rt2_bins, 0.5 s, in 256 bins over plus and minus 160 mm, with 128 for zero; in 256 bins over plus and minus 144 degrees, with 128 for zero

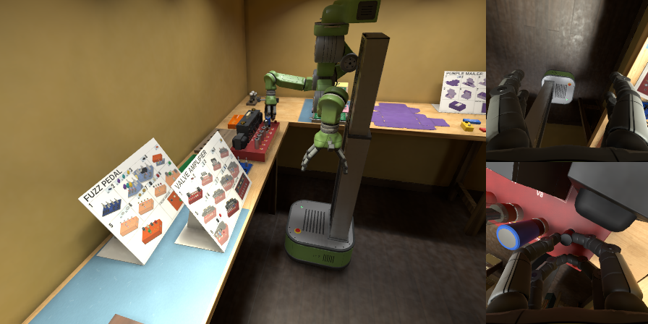R 397 -110 101, -3 24 -97, 44 -87 -23, 13, tips 19 -15 147, 18 14 146, -18 5 142, -18 -5 142. L 45 574 203, 0 0 -100, 99 12 0, 126, tips 18 74 147, 18 -74 147, -18 -74 147, -18 74 147. Base. Camera 71 1427 722, 28 -81 -51, -95 -30 -4

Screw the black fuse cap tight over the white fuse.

0 126 135 129 128 128 103 255 128 130 126 128 126 126 128 126 127 128 130 127 128 128 128 128 128 128 0 128 128 128 128 128 128 128 128 128 128 128 128 128 128 128
